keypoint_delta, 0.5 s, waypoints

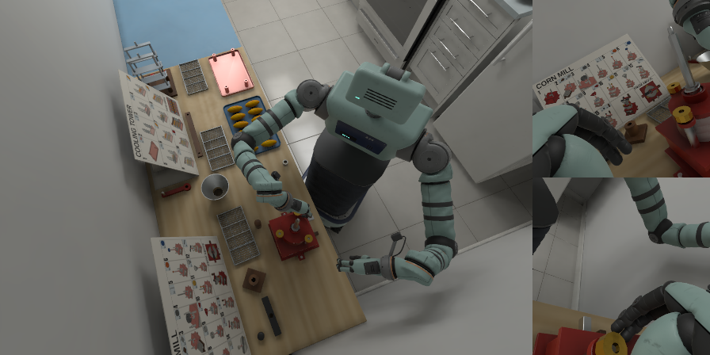R 84 906 250, 0 100 0, 97 1 -26, 33, tips 10 15 104, 16 61 105, 4 61 105. L 223 866 84, -32 91 27, 93 25 28, 32, tips 13 -17 105, 18 -62 105, 3 -61 105. Base. Camera 1047, -3 92 39, 100 3 0

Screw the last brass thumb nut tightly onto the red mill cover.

R501499500493500481505500519t503501500i501501499m500501500 L501500500495499499503501501t500500500i500500500m500500500 B500500500
